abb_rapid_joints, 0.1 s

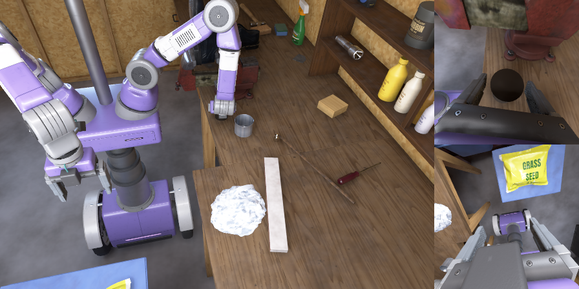R joints -28 41 -3 75 -17 74 32, 496 2 269, 0 0 -100, 0 -100 0, 94. L joints 72 28 9 136 -80 60 6, 0 450 48, -73 13 -67, 17 99 0, 80. Torso joints 247. Camera 991 219 886, -68 14 -72, 21 98 0
T_ROB_R: MoveAbsJ [-28.1,40.6,-2.6,74.9,-16.9,74.2,32.0], vmax, fine, tool0;
T_ROB_R: g_MoveTo 94.0;
T_ROB_L: MoveAbsJ [71.6,27.8,9.2,136.2,-79.5,60.2,6.1], vmax, fine, tool0;
T_ROB_L: g_MoveTo 80.0;
Set_torso [246.6];

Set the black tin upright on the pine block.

T_ROB_L: MoveAbsJ [71.9,28.2,8.8,136.2,-80.4,59.7,6.5], vmax, fine, tool0;
